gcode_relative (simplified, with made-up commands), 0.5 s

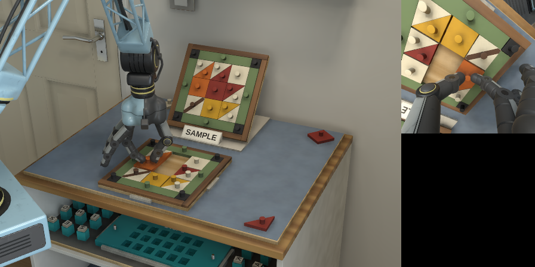R 546 152 57, 0 0 -100, -85 53 0, 10, tips 0 -18 176, 30 108 169, 0 15 178, -30 109 169. Base. Camera -130 -1101 864, 49 73 -47, 82 -57 -2

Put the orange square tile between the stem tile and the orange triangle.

G91 G1 X-0.9 Y1.2 Z-3.2 A0.0 B0.0 C0.0 S0.0
